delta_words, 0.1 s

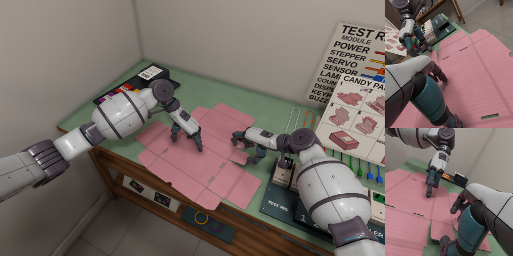R 202 716 558, -32 94 15, -62 -33 72, 39, tips 22 17 143, 22 98 145, 9 54 93. L -14 737 616, 0 100 0, -91 0 42, 68, tips 22 2 153, 22 -118 155, 8 -55 93. Base. Camera 1558, 1 72 69, 100 -1 0

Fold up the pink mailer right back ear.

R left 17 up 20 away 15 tipleft 1 close 6t501506498i500500500m500500500 L left 1 down 23 tipaway 0 close 15t500494500i500504500m500500499
